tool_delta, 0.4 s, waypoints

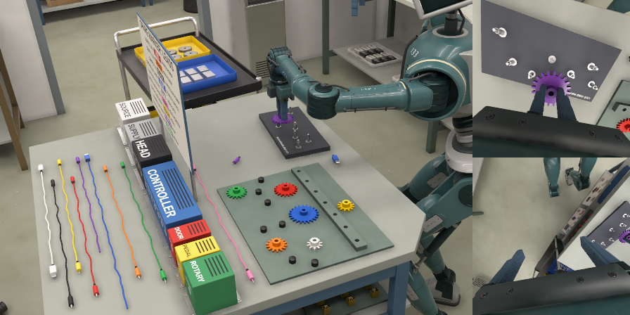R 381 634 1999, 0 100 0, -38 0 -92, 110. L 82 893 1718, 0 100 0, 31 0 -95, 21. Base. Camera 986, -4 52 85, 100 8 0

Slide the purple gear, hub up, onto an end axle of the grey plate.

R500500500 L570389506501500500479
